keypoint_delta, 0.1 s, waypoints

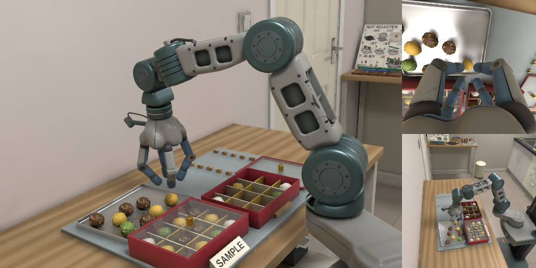R -99 427 1007, 5 99 9, 96 -7 26, 34, tips 0 -27 157, 26 0 157, 0 27 158, -27 0 157. Base. Camera 520, -1 30 95, 100 5 0

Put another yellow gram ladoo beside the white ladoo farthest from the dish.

R499518501506499500498499497t500501500i499500500m500500500r500500500 B500500499
